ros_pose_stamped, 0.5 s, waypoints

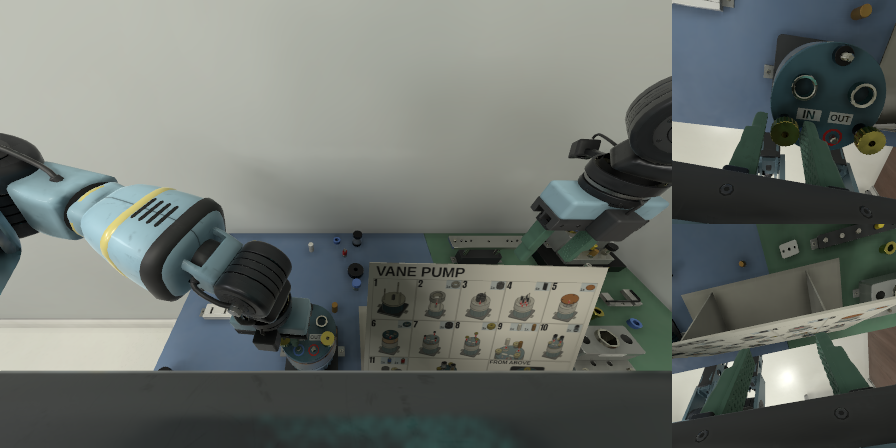R 324 -330 321, 0 0 -100, -1 -100 0, 60. L 252 96 158, 1 -1 -100, -9 -100 1, 33. Base. Head 0 46. Camera 93 0 623, 70 0 -72, 0 -100 0
right_pose: {position: {x: 0.3244, y: -0.3305, z: 0.3209}, orientation: {x: -1.000, y: 0.006, z: 0.002, w: 0.001}}
right_gripper: {position: 0.0604}
left_pose: {position: {x: 0.2515, y: 0.0959, z: 0.1576}, orientation: {x: 0.999, y: -0.045, z: 0.005, w: 0.005}}
left_gripper: {position: 0.0326}
base: {forward: 0.0000, left: 0.0000, turn_left: 0.000}
head: {pan: 0.000, tilt: 0.800}

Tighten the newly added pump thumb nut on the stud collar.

right_pose: {position: {x: 0.3244, y: -0.3303, z: 0.3212}, orientation: {x: -1.000, y: 0.006, z: 0.001, w: 0.001}}
left_pose: {position: {x: 0.2509, y: 0.0966, z: 0.1576}, orientation: {x: 0.873, y: 0.487, z: 0.002, w: 0.006}}
base: {forward: 0.0001, left: -0.0001, turn_left: 0.000}
